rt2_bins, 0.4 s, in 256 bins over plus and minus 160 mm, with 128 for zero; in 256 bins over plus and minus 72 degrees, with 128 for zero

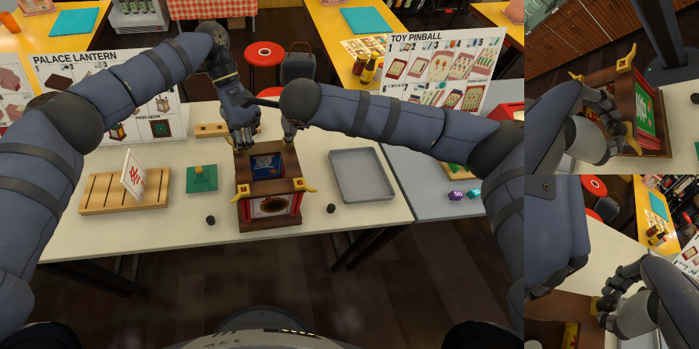R 560 -71 219, 0 0 -100, 98 -20 0, 20, tips 15 28 125, 24 64 126, 6 63 125, -10 40 66, -21 39 59. L 542 59 220, 0 0 -100, 84 54 0, 21, tips 15 -30 124, 24 -66 125, 6 -66 125, -10 -40 65, -21 -39 59. Base. Head 0 56. Camera 121 0 693, 56 0 -83, 0 -100 0

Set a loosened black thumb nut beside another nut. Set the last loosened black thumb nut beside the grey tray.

0 128 128 128 128 128 188 247 129 135 126 128 125 127 128 125 127 128 128 125 129 129 124 128 128 128 128 127 188 244 128 125 128 128 131 128 128 131 128 128 128 126 128 128 126 128 128 128 128 128
